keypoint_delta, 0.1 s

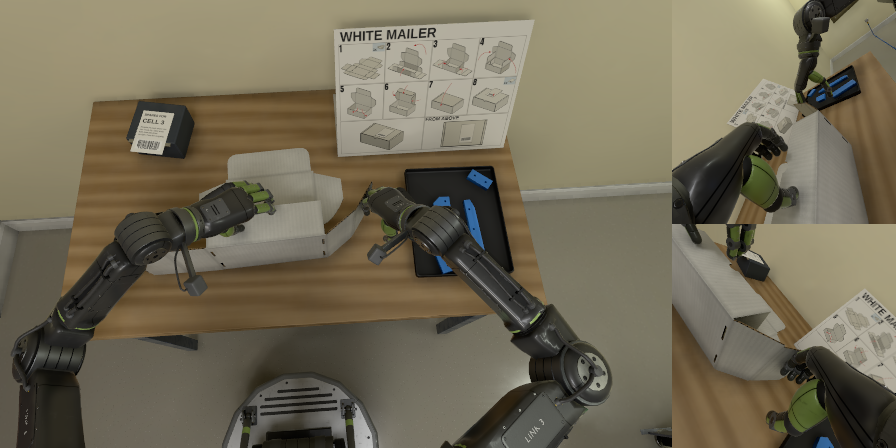R 90 832 317, -5 100 1, -50 -3 87, 54, tips 15 12 125, 21 82 126, 4 81 125, -12 83 121, -28 84 109. L -157 758 297, 21 94 26, -80 31 -51, 53, tips 11 -14 124, 21 -82 126, 4 -82 125, -13 -83 122, -27 -84 109. Base. Camera 938, 0 93 36, 100 0 0

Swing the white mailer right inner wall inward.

R465499527506501496489501496t500500500i500500500m500501500r500501500l500500500 L498510499491505492515495507t508516500i500500500m500500500r500499500 B500500500
